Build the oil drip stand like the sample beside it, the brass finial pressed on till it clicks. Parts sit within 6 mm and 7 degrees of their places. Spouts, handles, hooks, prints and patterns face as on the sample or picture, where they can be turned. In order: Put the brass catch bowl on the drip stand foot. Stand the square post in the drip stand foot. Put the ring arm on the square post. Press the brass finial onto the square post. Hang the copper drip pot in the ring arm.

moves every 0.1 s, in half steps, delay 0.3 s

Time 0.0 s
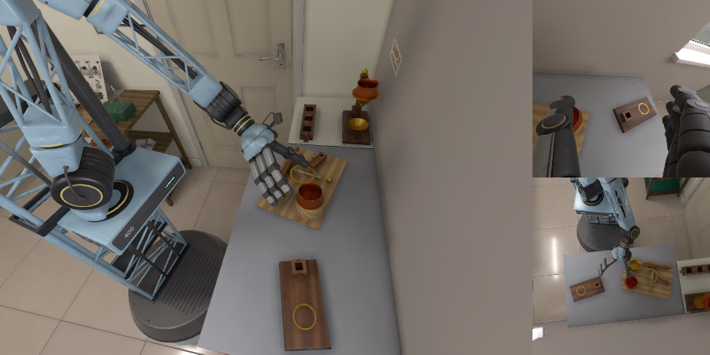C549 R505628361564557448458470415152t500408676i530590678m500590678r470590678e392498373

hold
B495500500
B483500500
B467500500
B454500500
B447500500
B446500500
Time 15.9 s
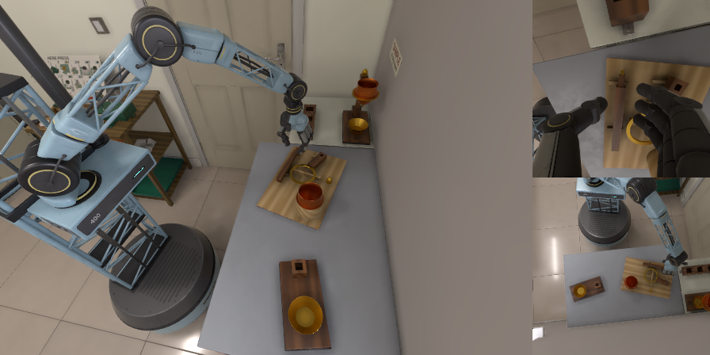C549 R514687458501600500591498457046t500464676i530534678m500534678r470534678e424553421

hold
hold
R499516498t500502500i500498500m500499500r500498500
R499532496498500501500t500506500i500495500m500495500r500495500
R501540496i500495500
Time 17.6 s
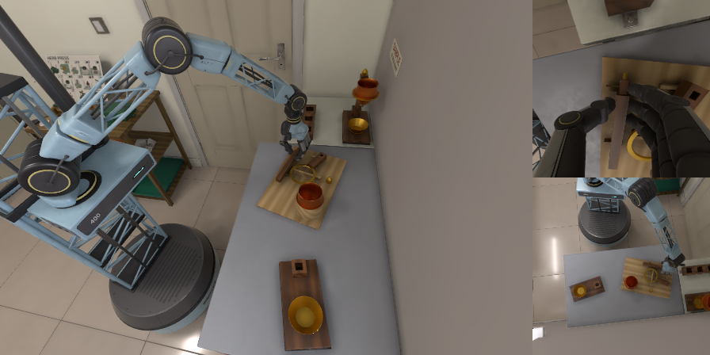C549 R514698458501600499590498457020t500478677i530519679m500522679r470519678e427559422

Rt500524489i500488496m500487496r500488496
R499496498i500488496
R499480498t500522490
R498458492504502499500m500487495
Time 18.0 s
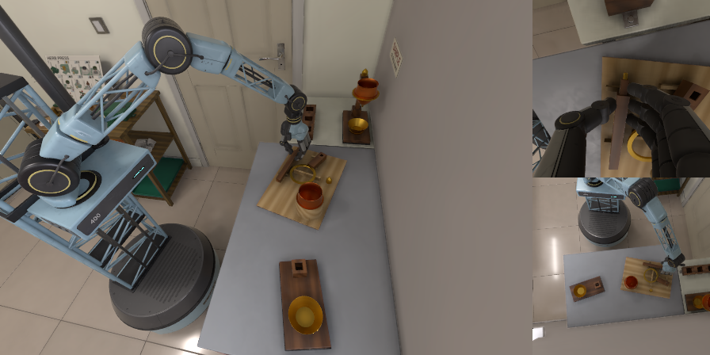C549 R514698458501600499590498457017t500481676i530518678m500521678r470519678e427559422

R496442474511510495500r500487495
R494434454516518491500
R492432433516524485500
R489434424517526480500
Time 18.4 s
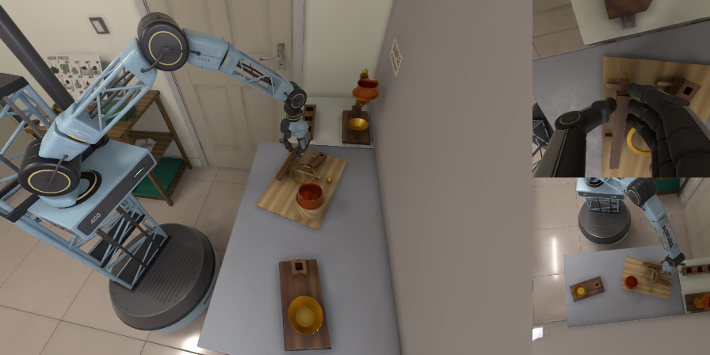C549 R514693456503600501590498456017t500481675i530518678m500521678r470519678e426556421

R487440416514526479500
R488446414510526478500
R488452414508526477500
R488454414506526473500
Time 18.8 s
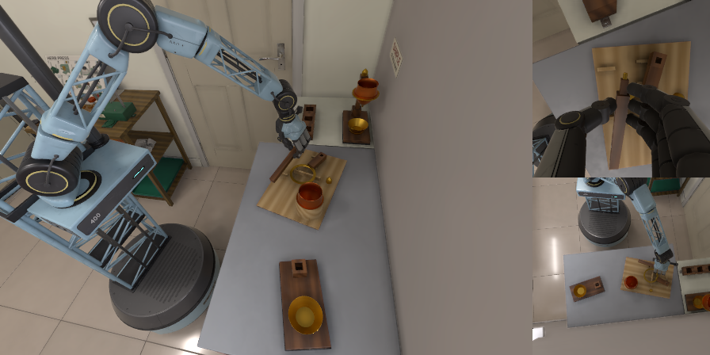C549 R512679443517598512580494441016t500481675i530518678m500521678r470519678e418538408

R488458414506526471500
R489460411506524471500
R489462411506520471500
R489464409505518469500
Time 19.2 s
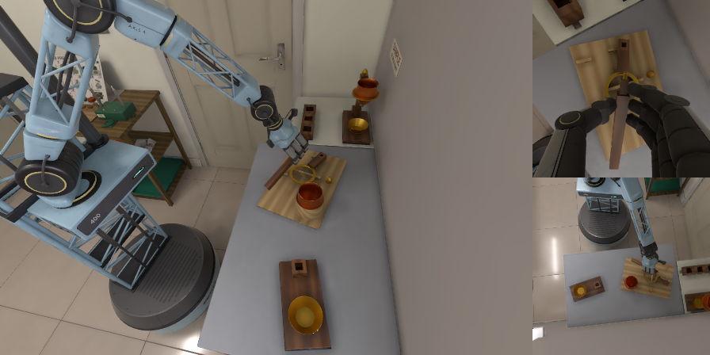C549 R510669424537592512565484426016t500481675i530518678m500521678r470519678e406524399

R489466411507516469500e470474436
R489470418508514472500e477480438
R491472417512512471500e483486445
R492472413514510471500e489490449
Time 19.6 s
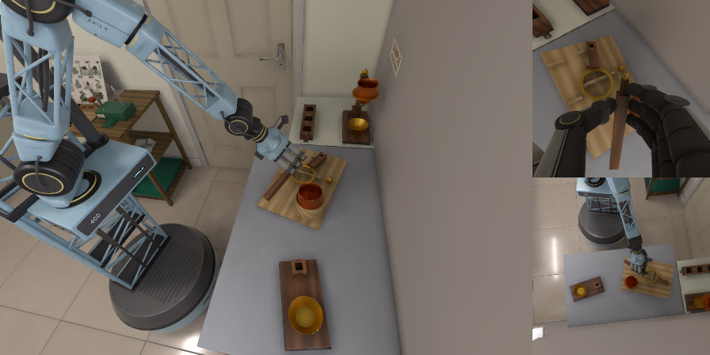C549 R508660405559580509548474416016t500481675i530518678m500521678r470519678e396515388

R492474406518508469500e494496452
R493474402520508469500e503504449
R492478400522508468500e510510438
R494478397522506468500e518518428
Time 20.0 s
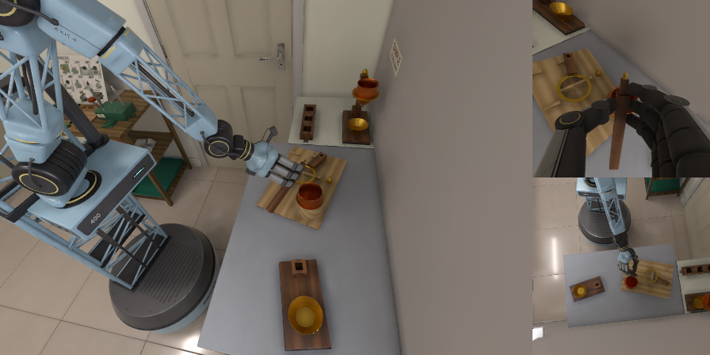C549 R506654386576565509534473410016t500481675i530518678m500521678r470519678e392511376

R493482395522506470500
R495484395524508470500
R499486394522508470500
R499488389520510469500
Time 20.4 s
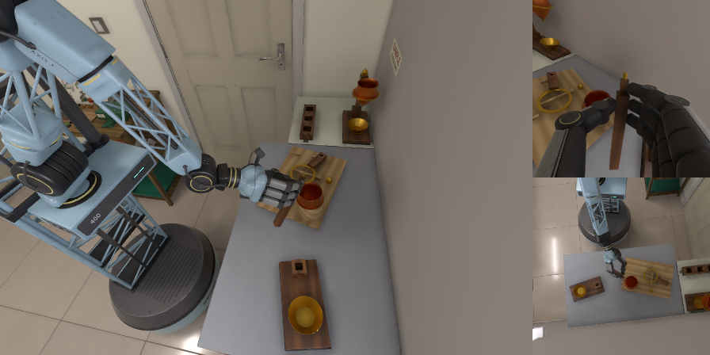C549 R505648365589544513524480405016t500481675i530518678m500521678r470519678e393513363

R501490389517512468500
R502496391515514466500e543558428
R502500405510514472500e541556441
R503504428504512480500
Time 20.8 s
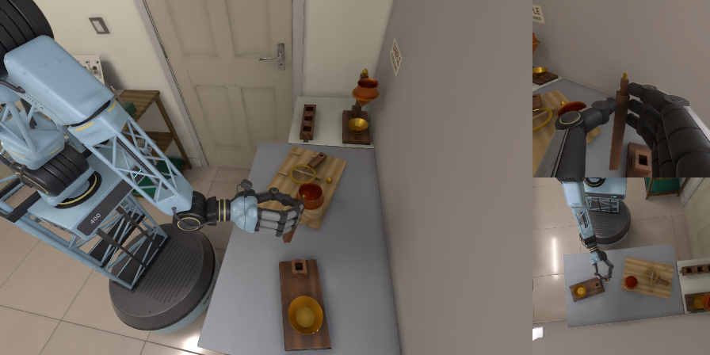C549 R504645343597521512514491401016t500481675i530518678m500521678r470519678e398520346

R502504453501508489500
R503508476501504496500
R501506491
R499506498
